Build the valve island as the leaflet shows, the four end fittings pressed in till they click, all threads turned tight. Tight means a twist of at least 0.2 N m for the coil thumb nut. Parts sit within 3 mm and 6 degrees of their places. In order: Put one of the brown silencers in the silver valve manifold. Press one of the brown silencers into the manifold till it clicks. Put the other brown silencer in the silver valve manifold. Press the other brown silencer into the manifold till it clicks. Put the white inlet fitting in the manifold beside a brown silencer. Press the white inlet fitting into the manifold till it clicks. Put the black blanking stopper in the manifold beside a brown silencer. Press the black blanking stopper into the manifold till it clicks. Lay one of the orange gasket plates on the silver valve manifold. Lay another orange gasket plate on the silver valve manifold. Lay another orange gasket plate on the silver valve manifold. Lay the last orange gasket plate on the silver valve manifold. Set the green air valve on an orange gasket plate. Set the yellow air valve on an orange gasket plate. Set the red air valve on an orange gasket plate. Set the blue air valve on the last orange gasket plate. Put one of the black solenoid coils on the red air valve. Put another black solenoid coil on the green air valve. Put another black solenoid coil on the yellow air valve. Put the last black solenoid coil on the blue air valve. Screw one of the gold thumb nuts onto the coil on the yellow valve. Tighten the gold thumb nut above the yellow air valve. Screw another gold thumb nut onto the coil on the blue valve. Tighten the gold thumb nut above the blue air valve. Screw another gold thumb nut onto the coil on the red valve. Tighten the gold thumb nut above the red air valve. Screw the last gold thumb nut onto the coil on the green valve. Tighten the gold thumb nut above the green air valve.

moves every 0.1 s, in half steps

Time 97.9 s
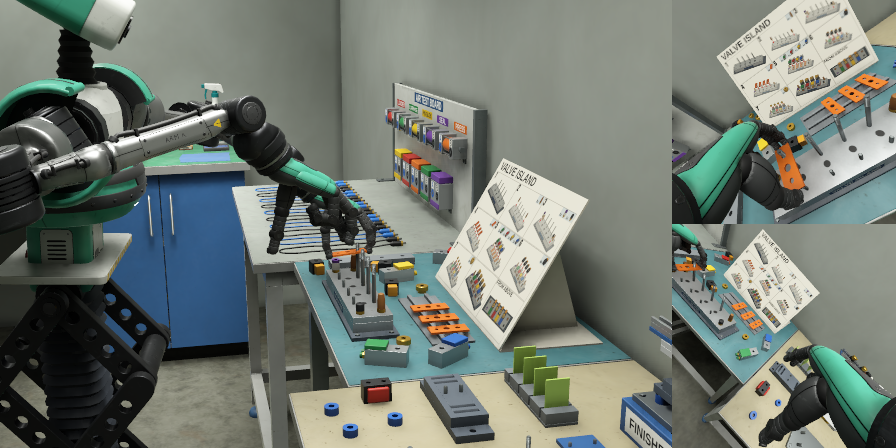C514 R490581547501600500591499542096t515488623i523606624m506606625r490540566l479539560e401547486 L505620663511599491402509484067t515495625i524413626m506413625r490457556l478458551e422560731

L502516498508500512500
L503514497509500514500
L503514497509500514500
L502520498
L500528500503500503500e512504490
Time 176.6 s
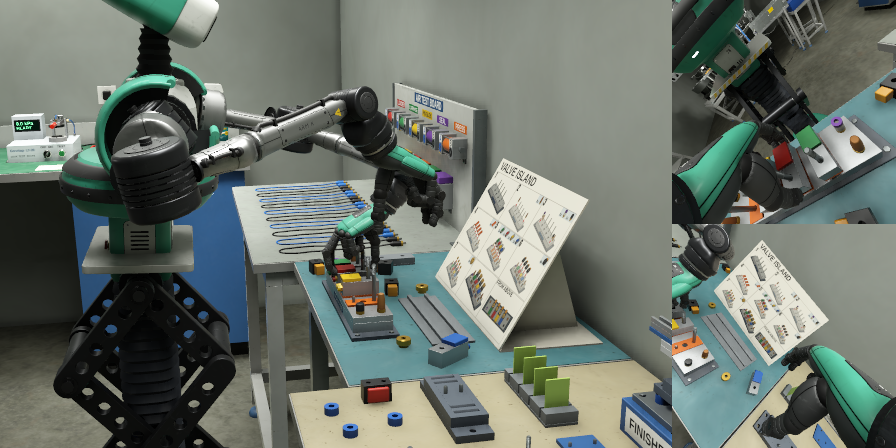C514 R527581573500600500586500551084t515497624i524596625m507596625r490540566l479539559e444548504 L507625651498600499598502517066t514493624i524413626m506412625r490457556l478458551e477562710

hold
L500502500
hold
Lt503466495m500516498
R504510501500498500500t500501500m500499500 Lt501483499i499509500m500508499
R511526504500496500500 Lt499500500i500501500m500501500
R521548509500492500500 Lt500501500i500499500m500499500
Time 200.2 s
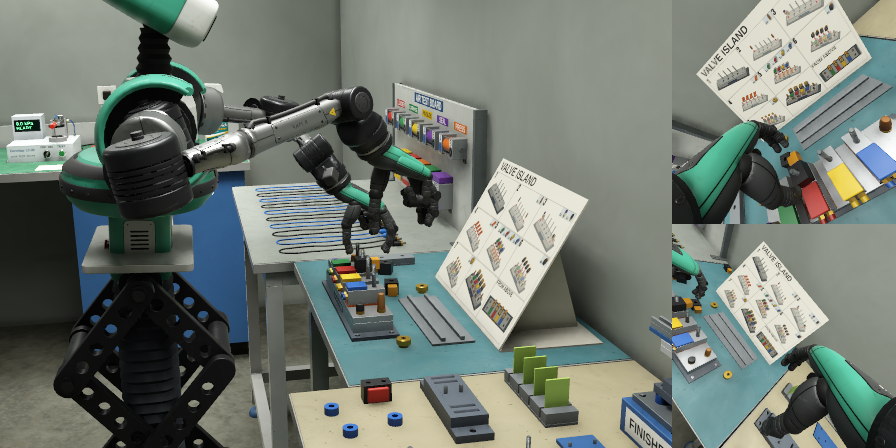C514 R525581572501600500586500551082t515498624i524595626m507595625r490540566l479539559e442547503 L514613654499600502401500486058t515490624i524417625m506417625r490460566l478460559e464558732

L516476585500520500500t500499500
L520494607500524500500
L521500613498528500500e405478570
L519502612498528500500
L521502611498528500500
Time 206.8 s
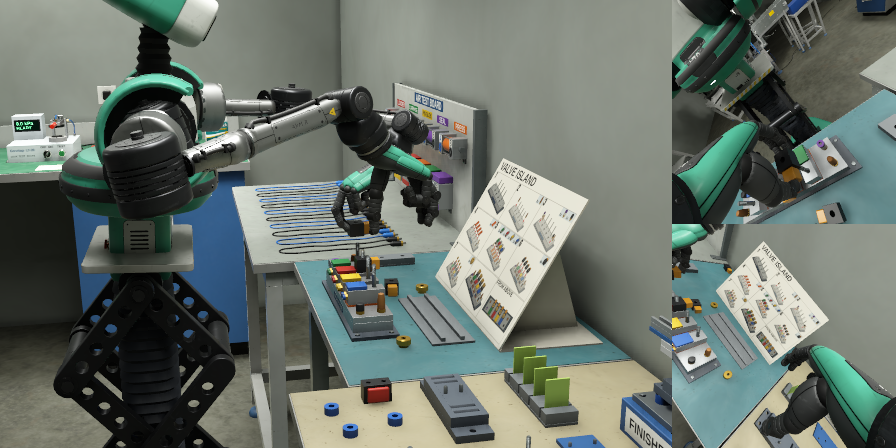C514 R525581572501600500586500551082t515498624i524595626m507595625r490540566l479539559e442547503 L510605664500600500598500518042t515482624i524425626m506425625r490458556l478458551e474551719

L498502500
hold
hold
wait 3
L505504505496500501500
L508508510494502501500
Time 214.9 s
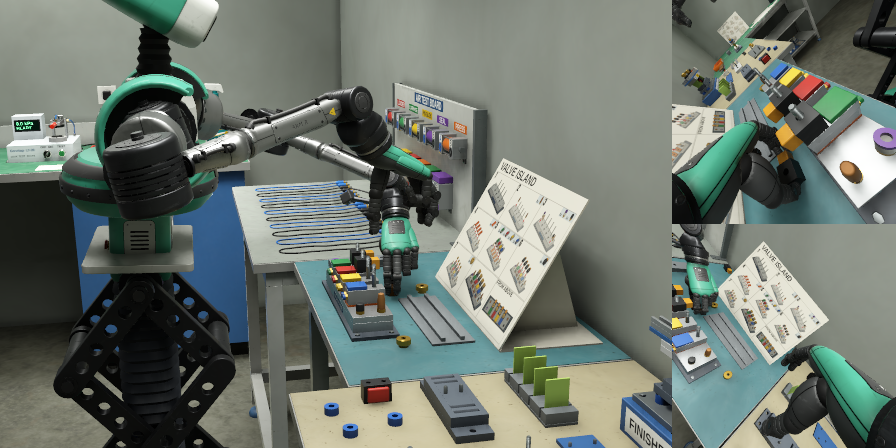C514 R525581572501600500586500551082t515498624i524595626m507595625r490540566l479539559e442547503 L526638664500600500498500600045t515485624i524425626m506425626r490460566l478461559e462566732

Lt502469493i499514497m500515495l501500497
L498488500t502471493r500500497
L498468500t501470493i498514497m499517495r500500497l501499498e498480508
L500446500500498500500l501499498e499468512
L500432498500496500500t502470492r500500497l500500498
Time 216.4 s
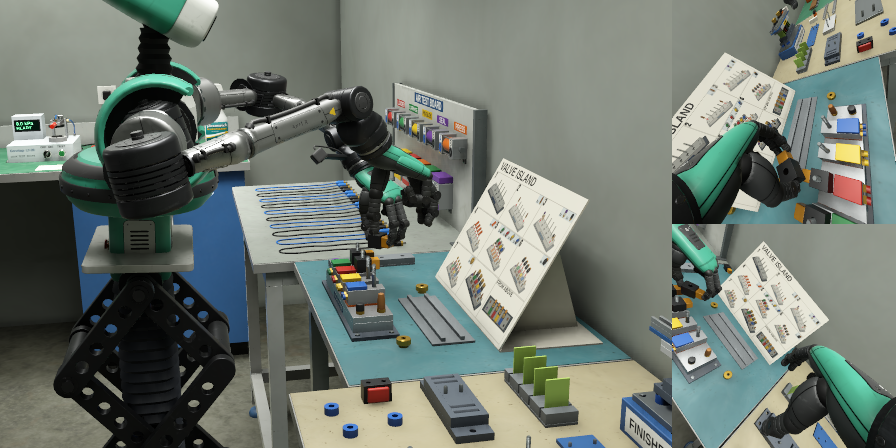C514 R525581572501600500586500551082t515498624i524595626m507595625r490540566l479539559e442547503 L520609651500600500420500560042t515483624i523426626m506426626r490458556l478458551e459545739

L486478462498426500500
L486480462498426500500e548496447
L486482462500428500500e555494434
L487486465500432500500e554494428
L488494471500444500500
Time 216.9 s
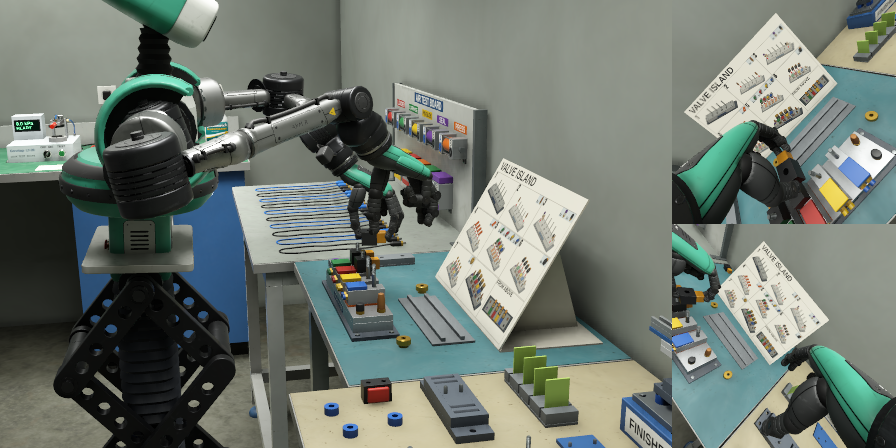C514 R525581572501600500586500551082t515498624i524595626m507595625r490540566l479539559e442547503 L517604642500600500400500502042t515483624i523426626m506426626r490458556l478458550e471545726

L492504480500462500500
L496510491500478500500
L497508497
hold
hold
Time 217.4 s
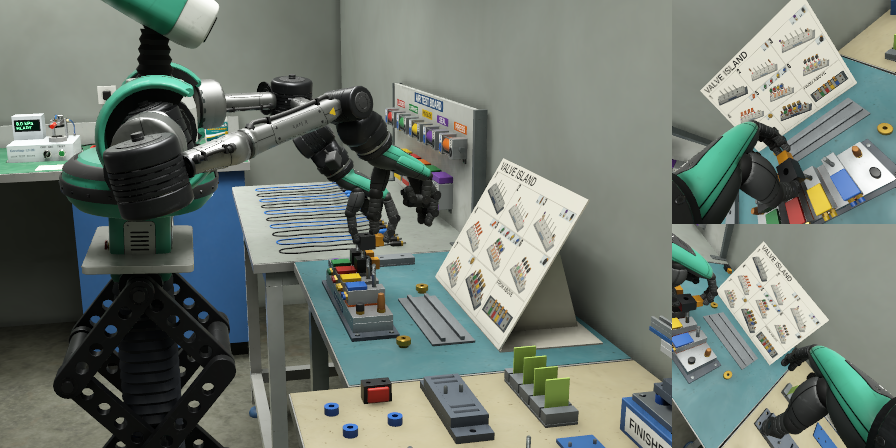C514 R525581572501600500586500551082t515498624i524595626m507595625r490540566l479539559e442547503 L515605639500600500401500483042t515483624i523426626m506426626r490458556l478458550e475546719

L500500500
hold
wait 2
L504506501500502502500
L508514502499506504500
L506520501
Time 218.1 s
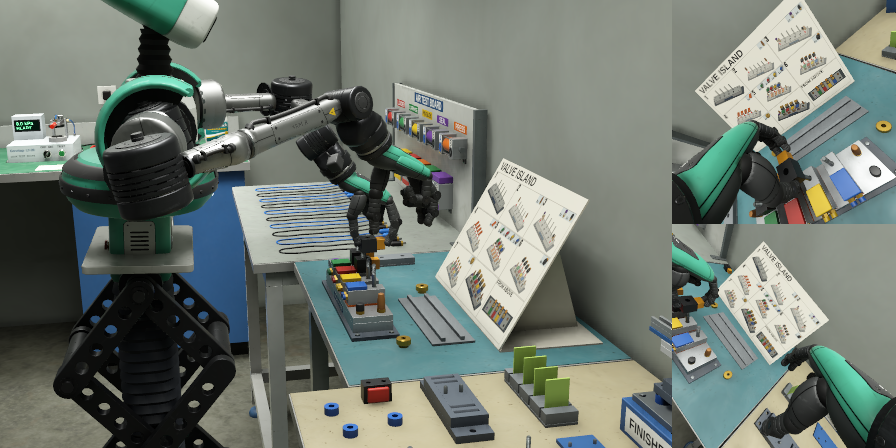C514 R525581572501600500586500551082t515498624i524595626m507595625r490540566l479539559e442547503 L516607639499600499401499485042t515483624i523426626m506426626r490458556l478458550e475547719

L502522500500502502500
L500520500
L500518500
L501520504495500503500
L505522507491500506500
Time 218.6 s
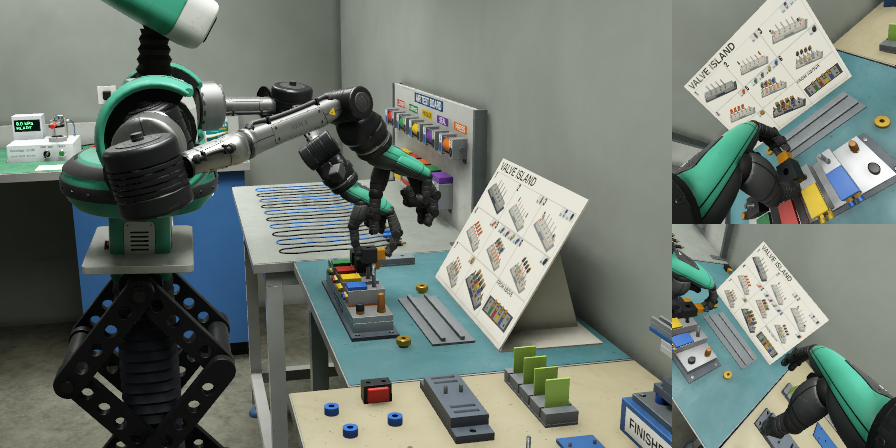C514 R525581572501600500586500551082t515498624i524595626m507595625r490540566l479539559e442547503 L516613639497600497401496486042t515483624i523426626m506427626r490458556l478458550e474550720

L505522507491500506500
L503524505498500502500
L500526500505500497500t500469492i499514497m500514495r500499500
L499524496510500492500e510502480
L499520496509500494500
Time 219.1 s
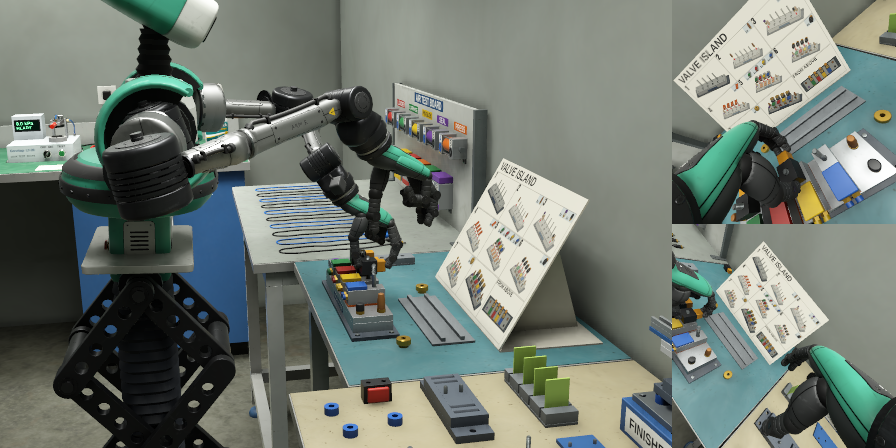C514 R525581572501600500586500551082t515498624i524595626m507595625r490540566l479539559e442547503 L516619639498600499401498486042t515484624i524427626m506427626r490457556l478458550e474552720

L498516498
L498516500
L500514502
L500508502
hold
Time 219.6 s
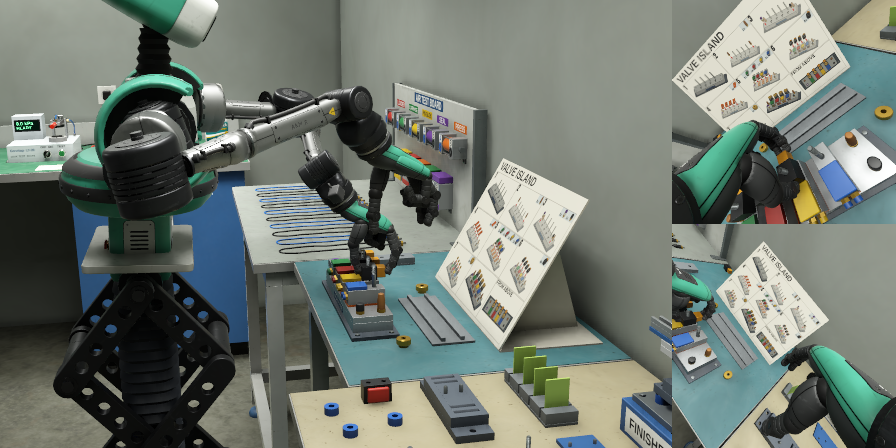C514 R524581572501600500586499551082t515498624i524595626m507595625r490540566l479539559e442547503 L516621639498600500401498486042t514484624i524427626m507427626r490457556l478458550e475553718

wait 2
Lt501484498i499507499m500508498
Lt500499500i500500501m500501500
Lt500501500i500499500m500499500
Lt500501500i500498500m500498500
Lt500501500i500498499m500498500
L500502500t500502500i500497500m500497500
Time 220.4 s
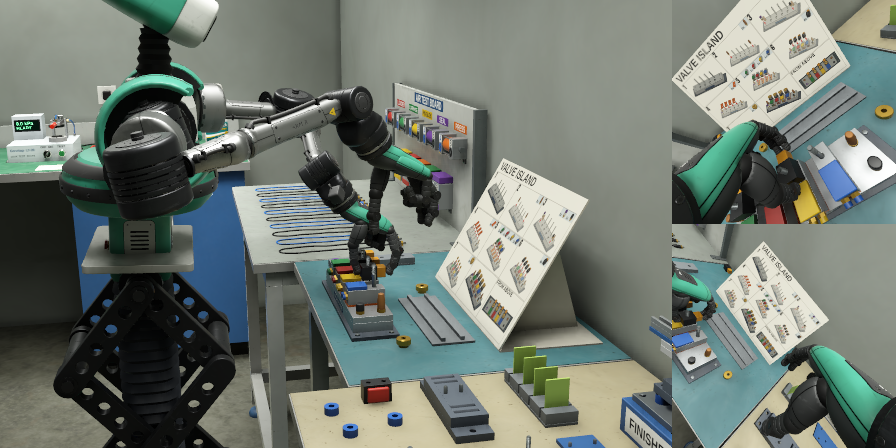C514 R525581572501600500586500551082t515498624i524595626m507595625r490540566l479539559e442547503 L516621639498600500401498486047t514486625i524424626m507424626r490457556l478458550e475554718

Lt500507500i500493500m500492500r500502503l500501503
Lm500493500r500501503
Lt501506500i499496500r500502506l501502506
Lm500499500r500500504l501501503
Lr500501503l501502504
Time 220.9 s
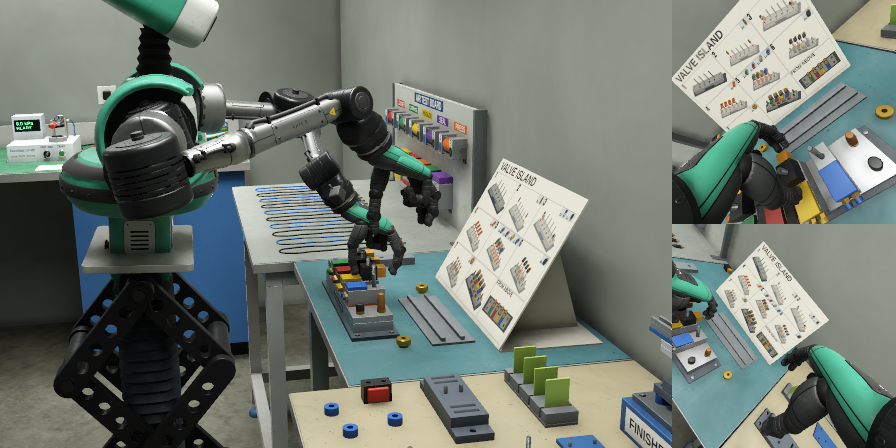C514 R525581572501600500586500551082t515498624i524595626m507595625r490540566l479539559e442547503 L516621639498600500401498486060t515492624i524417626m507417626r490459562l478460556e475554718

Lt501501500r500500502l501501503
Lr500500502
Lt501500500r500500502l500500502
L498488500t501499500r500500502
L498468500
L498446508t500498500r500501501
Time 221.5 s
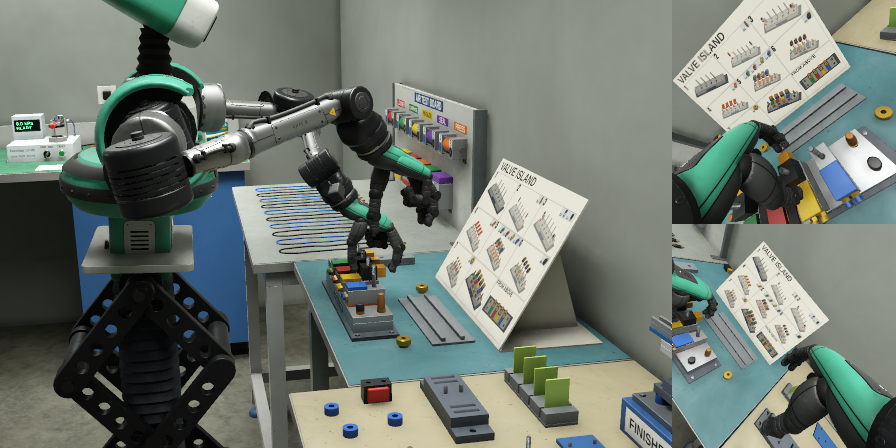C514 R525581572501600500586500551082t515498624i524595626m507595625r490540566l479539559e442547503 L516619639498600500401498486059t516491624i524417626m507417626r490459565l478461559e475553718

L495436522500502500500e485466530
L488436547500506500500t499498500e471458551
L481446578500510500500
L475458599500510500500
L475460607500512500500
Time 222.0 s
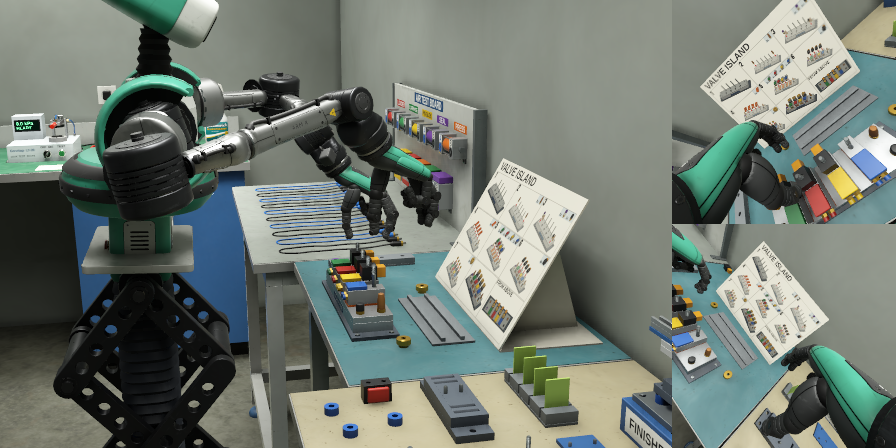C514 R525581572500600500586500551082t515498624i524595626m507595625r490540566l479539559e442547503 L514606650498600500400498491057t515490624i524417626m507417626r490460566l478461559e465545733

L475462605500512500500e397480590
L475462605500512500500e390482577
L474462603500512500500
L473462605500512500500
L475462605500512500500
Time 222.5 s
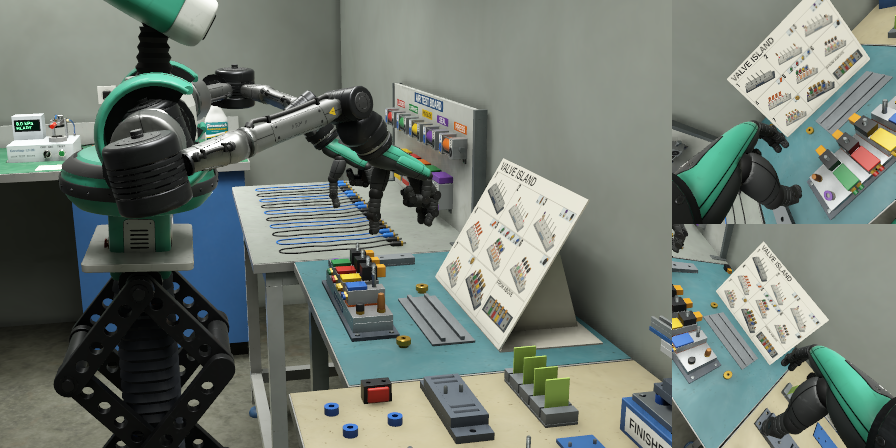C514 R525581572501600500586500551082t515498624i524595626m507595625r490540566l479539559e442546503 L508597677499600500400499501057t515489624i524417626m507417626r490460566l478461559e436542753

L475462605500512500500
L475464605502512500500
L475462605502512500500
L476462603500512500500
L475466597500512500500
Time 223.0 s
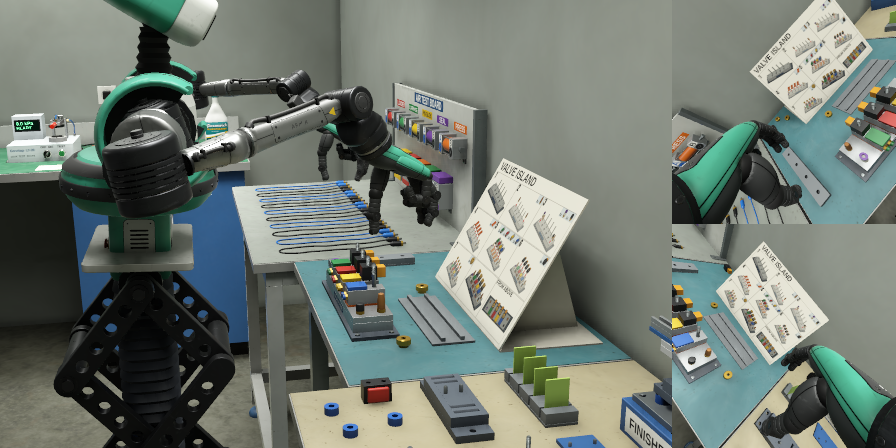C514 R525581572501600500586500551082t515498624i524595626m507595625r490540566l479539559e442546503 L501586706500600500401500513057t515489624i524417626m507417626r490460566l478461559e407544758

L480472582500510500500
L485478562502508500500
L492486537e478508497
L497494516e492506498
L500498502500500500500e500504500
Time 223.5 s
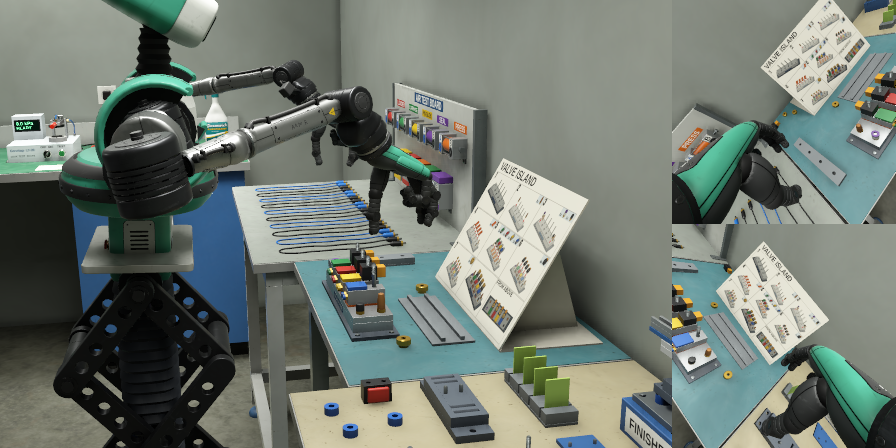C514 R525581572501600500586500551082t515498624i524595626m507595625r490540566l479539559e442547503 L498582719500600500402500518057t515489624i524417626m507417626r490460566l478461559e397546756

Le500500500
L500500500
hold
B501500500
B503500500
B506500500
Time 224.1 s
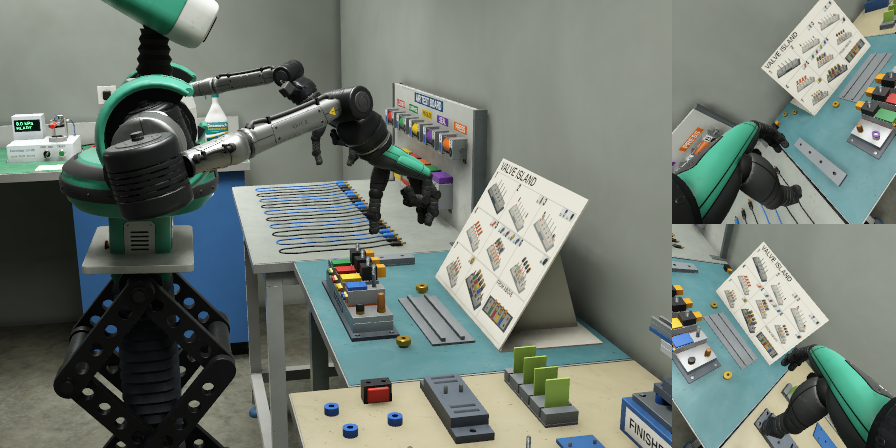C514 R525581572501600500586499551082t515498624i524595626m507595625r490540566l479539559e442547503 L498581719500600500402500518057t515489624i524417626m507417626r490460566l478461559e397546756

B508500500
B509500500
B510500499
B510500499
B510500499
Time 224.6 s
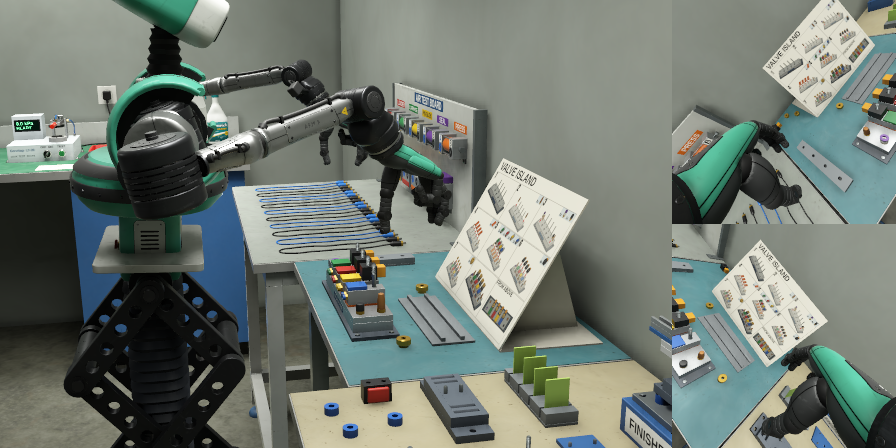C514 R529581573501600500586500551082t515498624i524595626m507595625r490540566l479539559e447547504 L503581720500600500402500518057t515489624i524417626m507417626r490460566l478461559e402546757

B509500500
B509500500
B507500500
hold
B501500500
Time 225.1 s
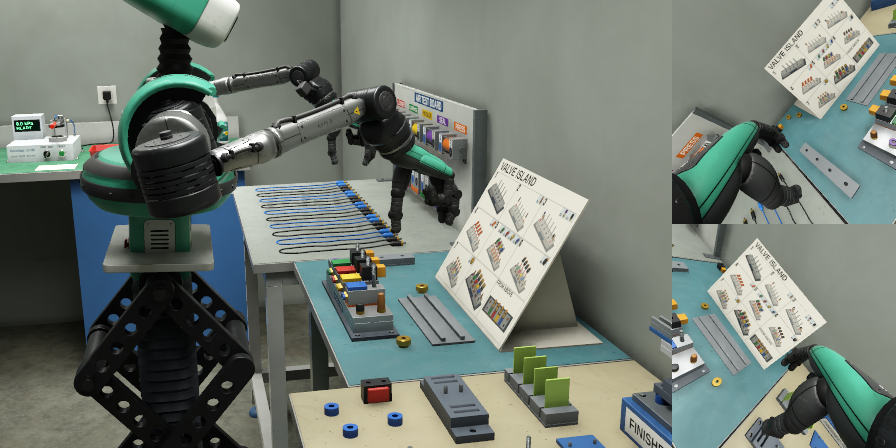C514 R534581574500600500586500551082t515498624i524595626m507595625r490540566l479539559e450547505 L507581721500600500402500518057t515489624i524417626m507417626r490460566l478461559e406546758

hold
hold
hold
hold
hold
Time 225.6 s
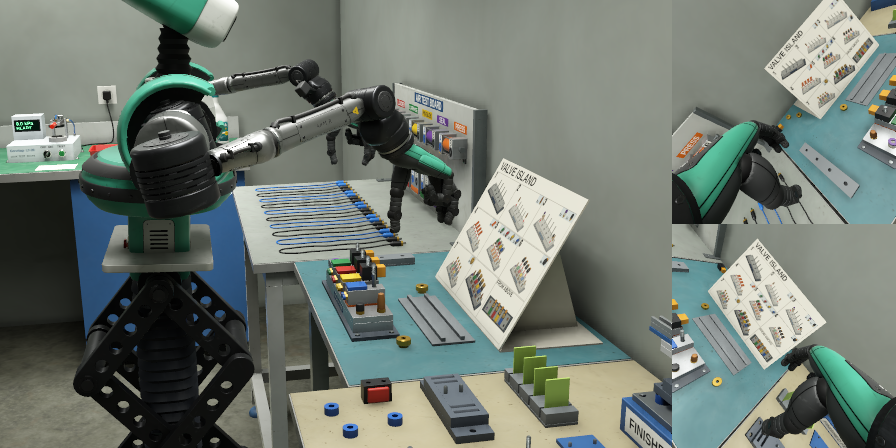C514 R533581574501600500586500551082t515498624i524595626m507595625r490540566l479539559e450547505 L507581721500600500402500518057t515489624i524417626m507417626r490460566l478461559e406546758

hold
hold
hold
hold
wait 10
B500500499
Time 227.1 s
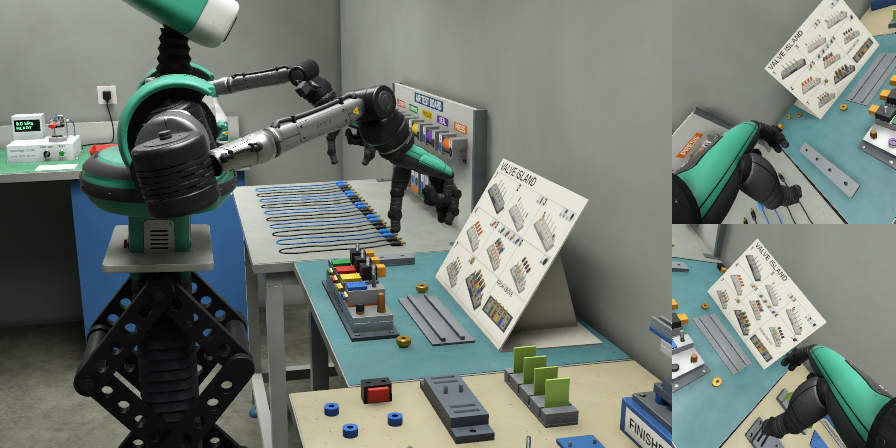C514 R533581574501600500586500551082t515498624i524595626m507595625r490540566l479539559e450547505 L507581721500600500402500518057t515489624i524417626m507417626r490460566l478461559e406546758

B499497492
B497492480
B495485464
B493480450
B491475437
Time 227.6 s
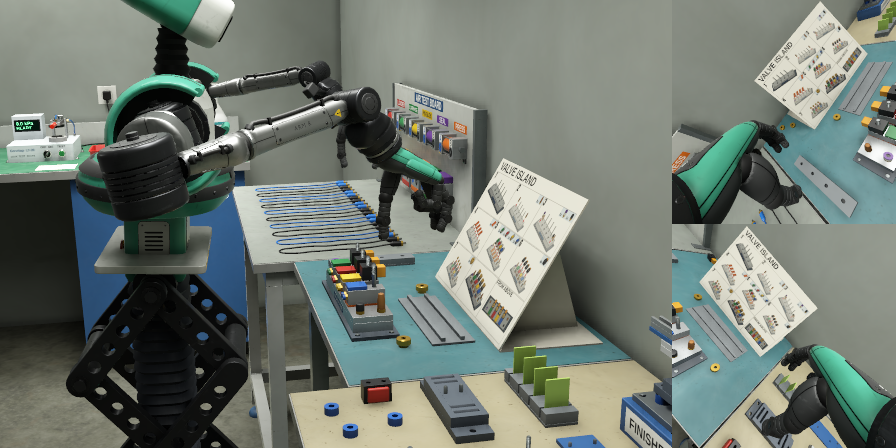C514 R527581560500600499590500543082t515498624i524595626m507595625r490540566l479539559e438547497 L514582708500600500404500527057t515489624i524417626m507417626r490460566l478461559e416546754

B489472429
B488470423
B488470422
B488471423
B489473428
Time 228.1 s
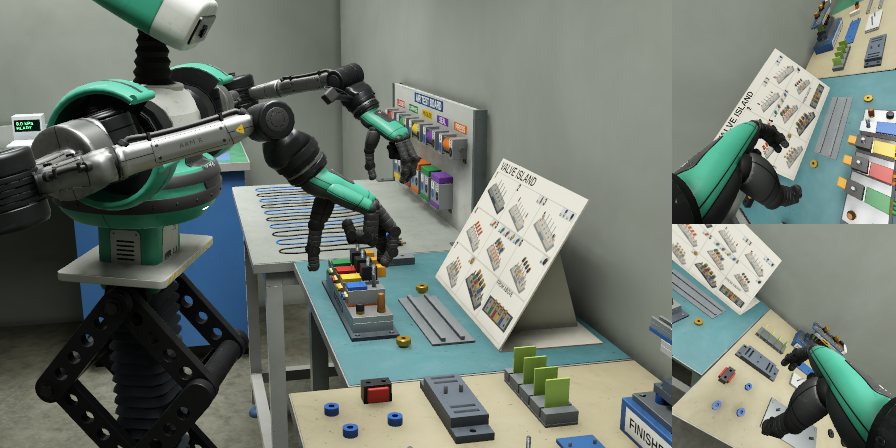C514 R501581519501600500598500518082t515498624i524595626m507595625r490540566l479539559e399547483 L527581666500600500414500551057t515489624i524417626m507417626r490460566l478461559e444546736

B490476436
B493480448
B495485462
B497491477
hold
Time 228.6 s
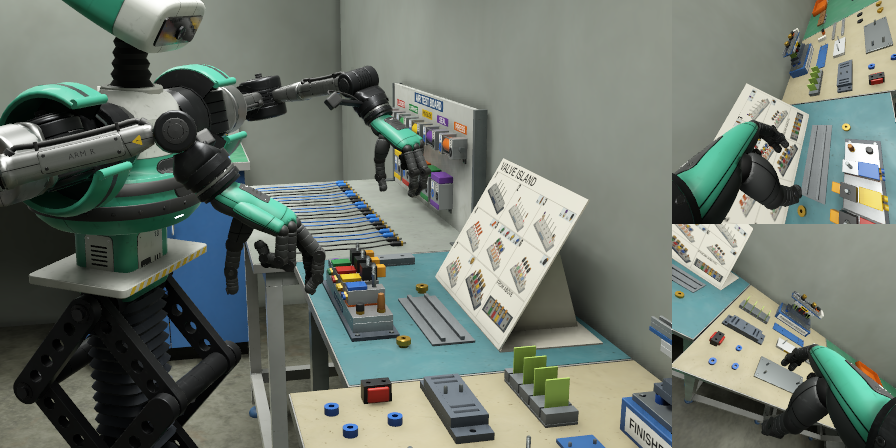C514 R479581497501600500600499502082t515498624i524595626m507595625r490540566l479539559e373547479 L529581638500600500424500565057t515489624i524417626m507417626r490460566l478461559e460546721

hold
hold
hold
hold
hold
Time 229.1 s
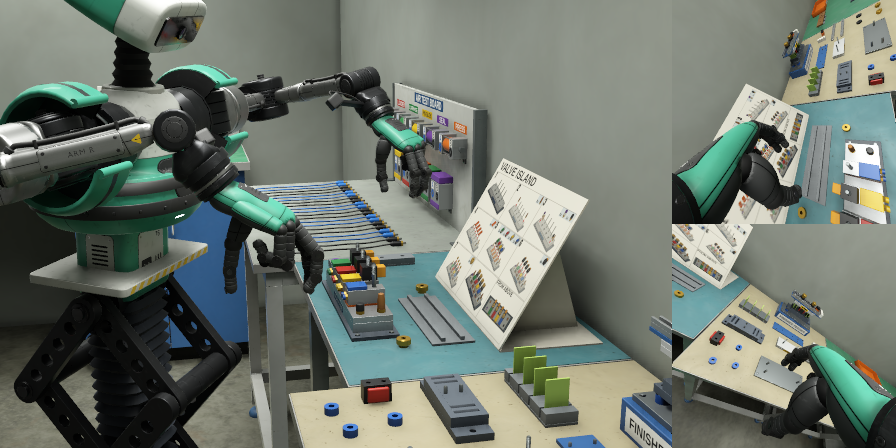C514 R479581498500600500600500502082t515498624i524595626m507595625r490540566l479539559e373547479 L529581639500600500424500565057t515489624i524417626m507417626r490460566l478461559e460546721

hold
hold
hold
L512504521498486502500
L525510544495468503500
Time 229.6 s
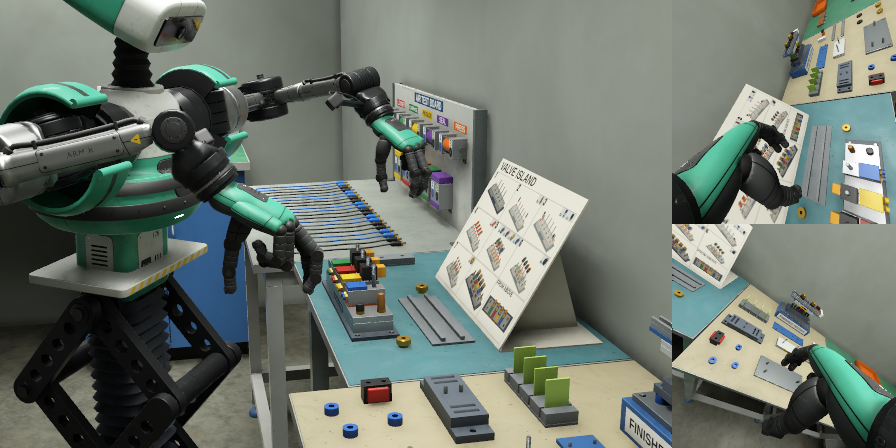C514 R479581498500600500600500502082t515498624i524595626m507595625r490540566l479539559e373547479 L530582639500600499422500563057t515489624i524417626m507417626r490460566l478461559e459546721

L540518572493448505500
L550522591493436505500
L557526604491428502500
L559526607489424502500
L559528607490424500500
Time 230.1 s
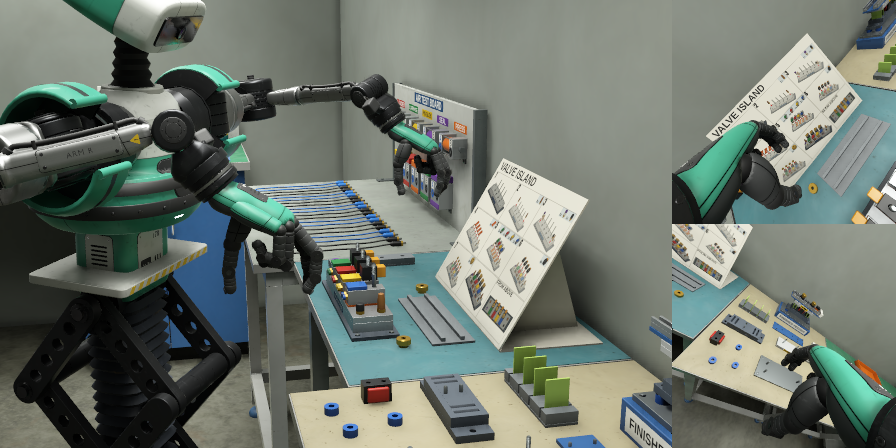C514 R479581498500600500600500502082t515498624i524595626m507595625r490540566l479539559e373547479 L541587659499600492402500520057t515489624i524417626m507417626r490460566l478461559e453546723

L557526606490424500500
L557526606490424498500e508504500
L557526606491422496500e517504497
L557526604491422494500e526502495
L558526602491424492500e535498489
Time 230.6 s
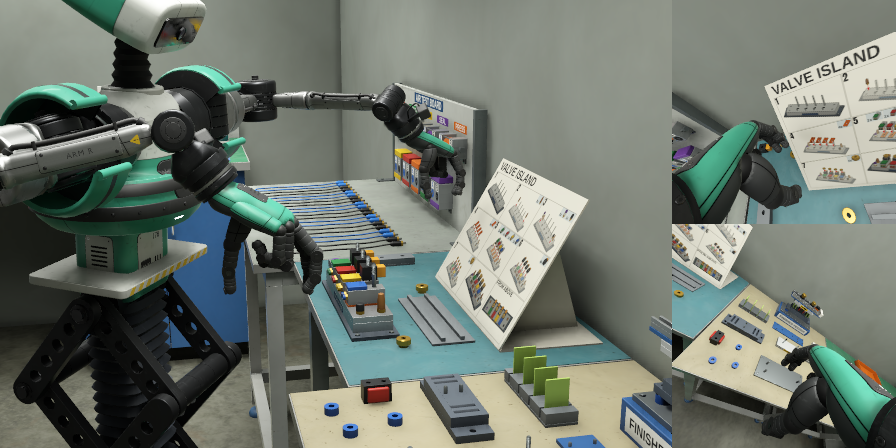C514 R479581498501600500600499502082t515498624i524595626m507595625r490540566l479539559e373547479 L557594687509598484414500449057t515489624i524417626m507417626r490460566l478461559e455547723

L557528604493424492500e544498487
L558526602494424491500
L558526602494422489500
L558528600496422489500
L557532596498426489500
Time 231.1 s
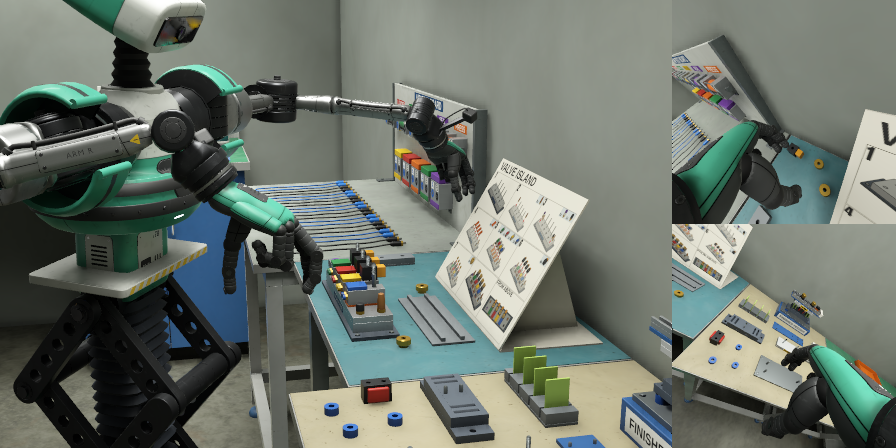C514 R479581498501600500600499502082t515498624i524595626m507595625r490540566l479539559e373547479 L573601713526596489464499407057t515489624i524417626m507417626r490460566l478461559e468547717

L554538589500430490500e584504451
L543554575500442492500
L533566554502456492500
L518580530501474496500
L512580513500486498500
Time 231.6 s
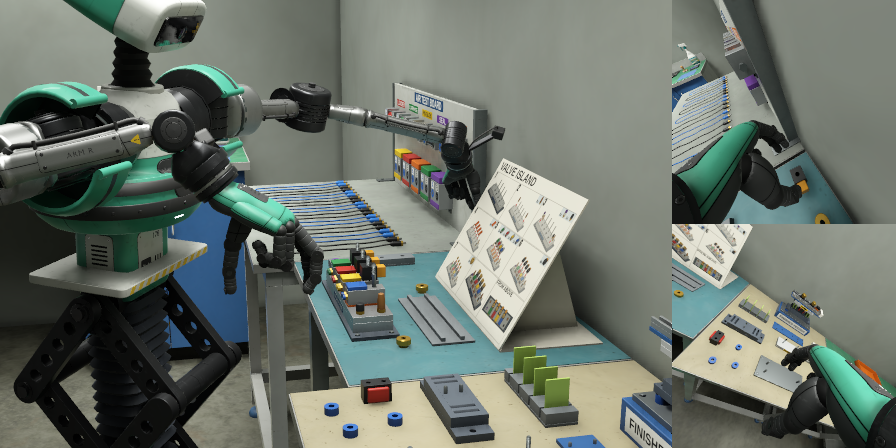C514 R479581498500600500600500502082t515498624i524595626m507595625r490540566l479539559e373547479 L583615731534594502507500400057t515489624i524417626m507417626r490460566l478461559e485550706

L505568505
L502554500
L500530500
hold
hold
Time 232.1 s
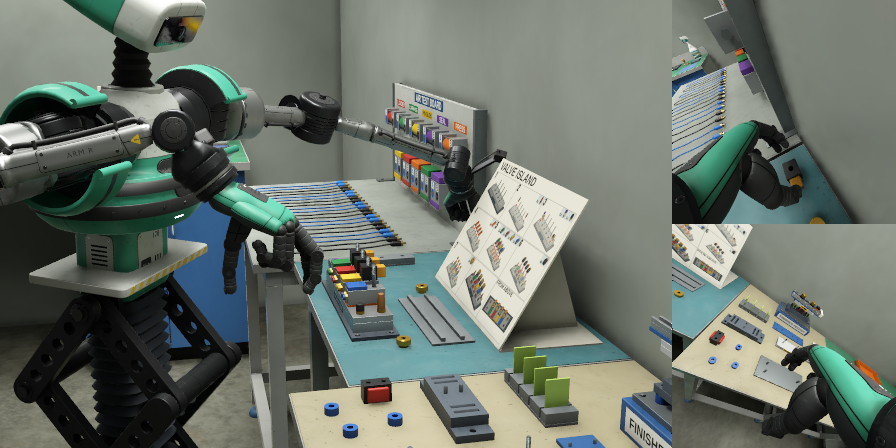C514 R479581498500600500600500502082t515498624i524595626m507595625r490540566l479539559e373547479 L584627732534594503510500400057t515489624i524417626m507417626r490460566l478461559e488555702

hold
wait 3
L498516500
L498534500500502500500
L500546498
L500544498
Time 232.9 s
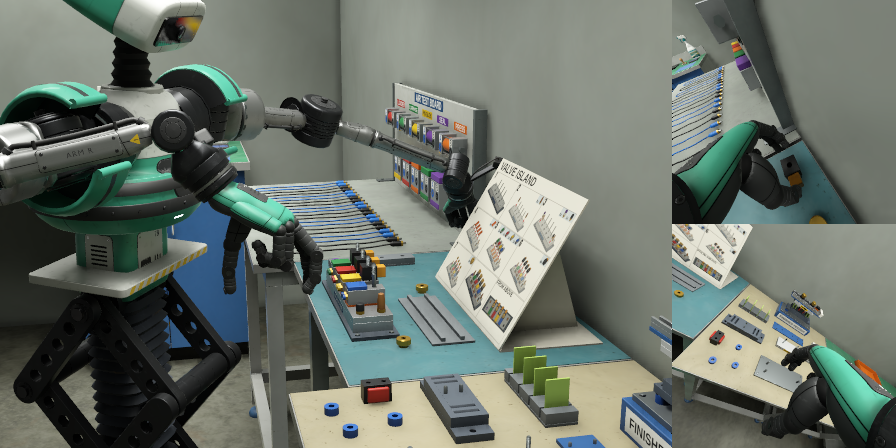C514 R479581498500600500600500502082t515498624i524595626m507595625r490540566l479539559e373547479 L583631731534594503509500400057t515489624i524417626m507417626r490460566l478461559e489557700

L500536498
L500524500
L498512502
hold
L500500500
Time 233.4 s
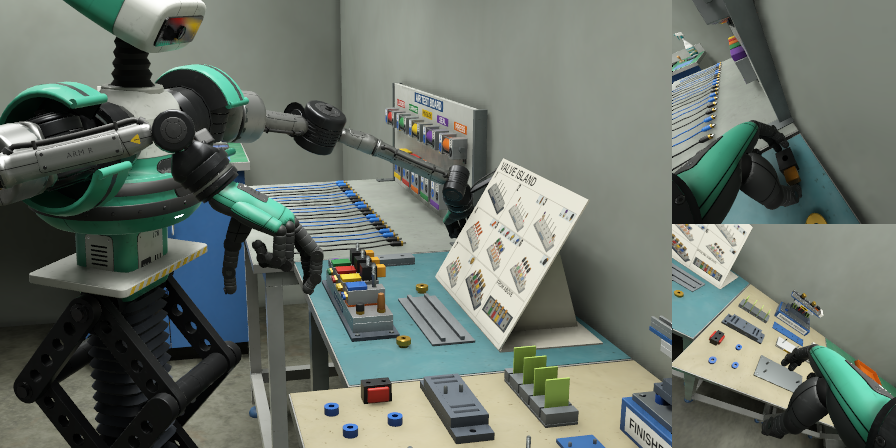C514 R479581498500600500600500502082t515498624i524595626m507595625r490540566l479539559e373547479 L583638731534594502509499400057t515489624i524417626m507417626r490460566l478461559e491560698

hold
hold
Lt500495500i500504500m500506500
hold
Li500504500m500506500
Lt500496500i500505500m500506500
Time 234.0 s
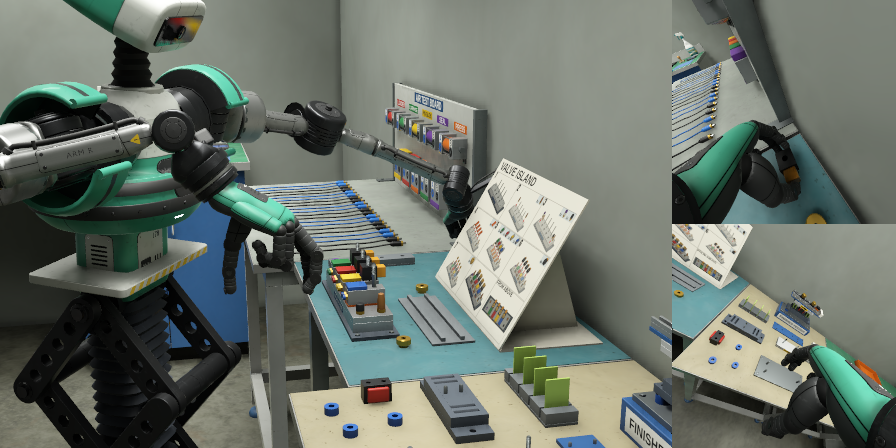C514 R479581498500600500600500502082t515498624i524595626m507595625r490540566l479539559e373547479 L583638731534594502509500400048t515485624i524421626m507422626r490460566l478461559e491560698

Lt500496500i500505500m500506500
Lt500501500i500506500m500501500
Lt500496499i500503499m499503498
Lt501484497i499507498m499508497r500500498l501499498
Lt502472494i499511497m499513496r500500497
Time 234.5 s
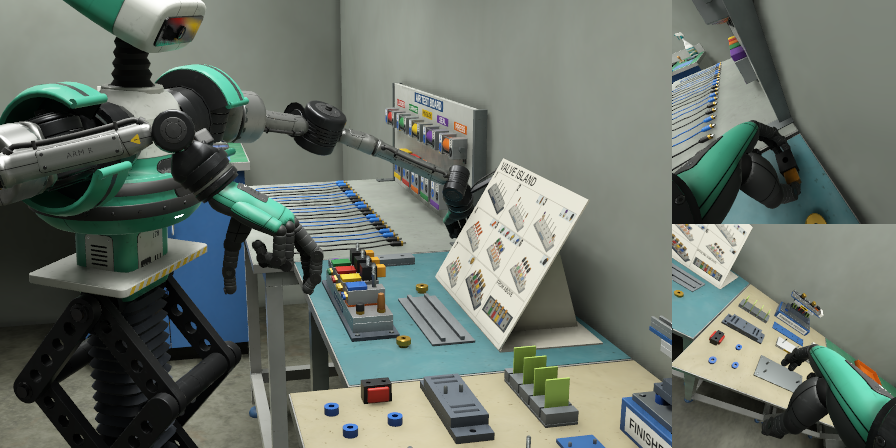C514 R479581498500600500600500502082t515498624i524595626m507595625r490540566l479539559e373547479 L583638731534594502509500400045t515486624i524426625m506426625r490460566l478461559e491560698

Lt503470493i499513497m500514496l501500497
L500486500t503470493i499514498m500515496r500500497l501500497
L498464500r500500497
L493440494500508500500i499514497l500500498e476462536
L483426486500522500500r500500497l500500498
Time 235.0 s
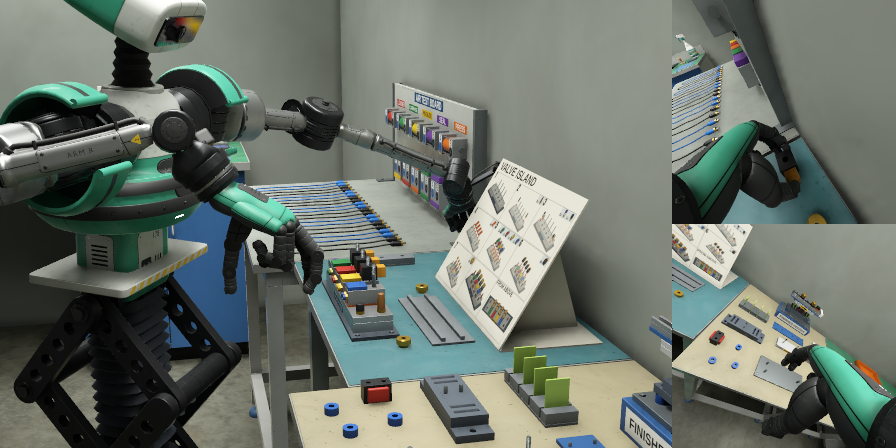C514 R479581498500600500600500502082t515498624i524595626m507595625r490540566l479539559e373547479 L583632731534594502507500400042t515483624i524426626m507426625r490460561l479461555e489556701

L469432475500542500500
L457450462500562500500t502470492r500499497l500499498
L449468452500576500500
L446478447500580500500
L446484447500582500500r500499499l500499499
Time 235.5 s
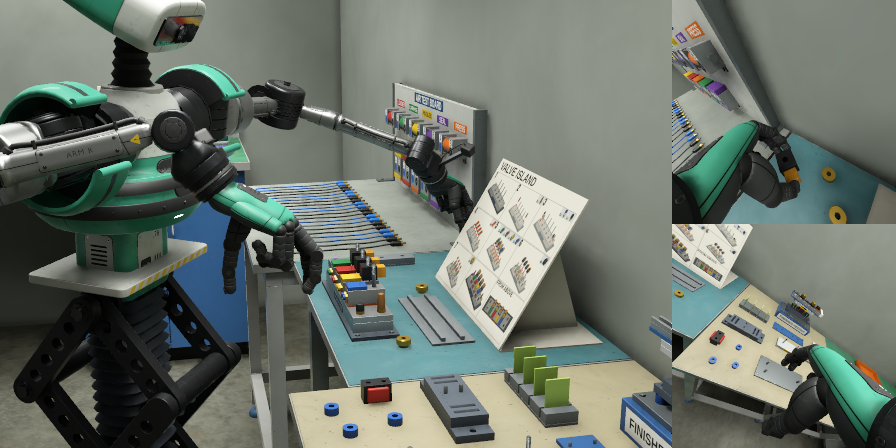C514 R479581498500600500600500502082t515498624i524595626m507595625r490540566l479539559e373547479 L574621722531594488463500407042t515483624i524426625m507426626r490459558l479460552e467548718

L448486446498582500500
L448486446498582502500
L448484446498582502500i498514497r499499499l500499499e437492517
L450486448500580500500e448500511
L454484447498578500500
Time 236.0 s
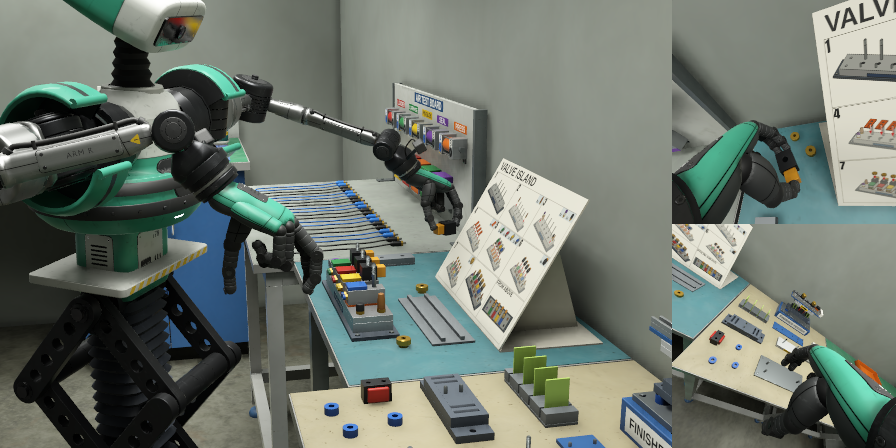C514 R479581498500600500600500502082t515498624i524595626m507595625r490540566l479539559e373547479 L560617708515594470412499453042t515483624i524426625m507426626r490458557l478458551e449546724

L456486446498578500500
L459484442498580500500
L460486440498582500500
L462486437498582500500
L465486435498582500500
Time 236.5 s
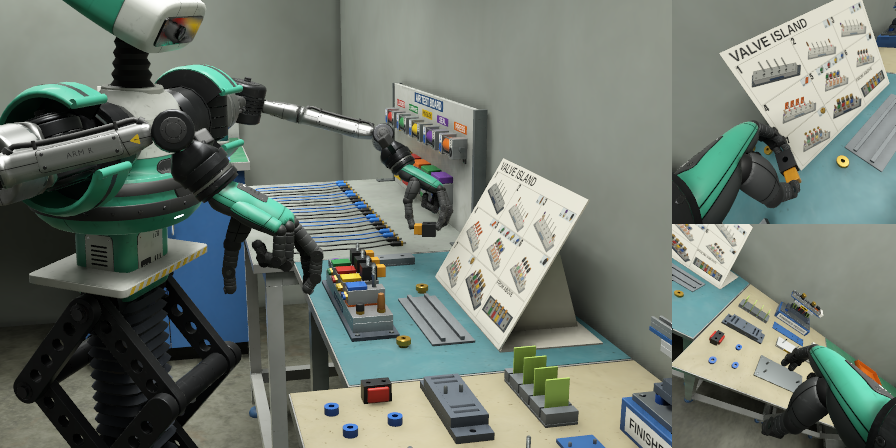C514 R479581498500600500600500502082t515498624i524595626m507595625r490540566l479539559e373547479 L548614694494594467402500518042t515483624i524426625m507426626r490458556l478458551e447547724

L470486432500582500500
L472488431500582500500
L474490429500580502500
L474488429498580502500
L475488427498580502500
